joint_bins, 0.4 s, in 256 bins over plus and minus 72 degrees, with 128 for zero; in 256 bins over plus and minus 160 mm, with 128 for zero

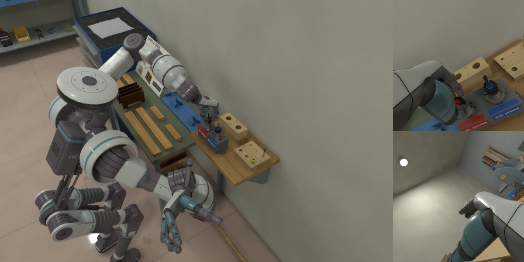R joints 77 33 61 139 -54 -59 67, 109 -775 450, 2 -99 16, -97 2 23, 119, tips 21 -14 152, 30 130 154, 6 130 154. L joints 148 13 -97 108 73 -84 95, 668 -181 138, 0 1 -100, -100 5 0, 21, tips 27 -38 152, 33 -78 154, 9 -81 153. Torso joints 277. Camera -142 -1095 1217, 45 57 -69, 78 -63 -1

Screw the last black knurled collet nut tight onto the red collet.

128 128 128 128 128 128 128 255 128 128 128 128 128 128 128 128 128 129 123 127 125 130 118 144 57 128 135 130 129 124 128 128 125 129 129
